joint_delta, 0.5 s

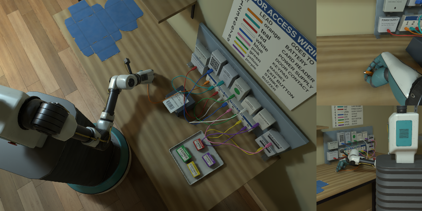R joints 0 13 103 -13 -59 85, 495 -349 13, 52 24 -82, 43 -90 0, 1, tips 16 36 122, 16 59 123, 7 44 70, -10 40 62, -21 40 56. Torso joints 387. Base. Camera -108 -664 1216, 33 15 -93, 29 -95 -5

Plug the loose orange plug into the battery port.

R499498498488493517502t500499501i500500501m500500496r500501497l500500497 B500500500
